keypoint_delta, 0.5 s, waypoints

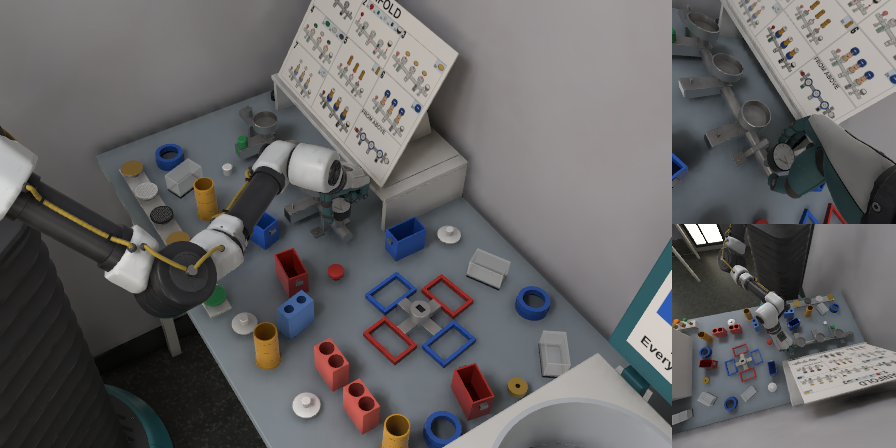R 7 1092 1029, 0 100 -1, 48 1 88, 48, tips 15 15 124, 24 78 126, 7 78 126, -10 40 66, -22 39 59. Base. Camera 1186, 0 74 67, 100 0 0

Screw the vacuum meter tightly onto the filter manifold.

R502500500543501499455500504t500500500i500501500m500500500r500500500l500501501 B500500500
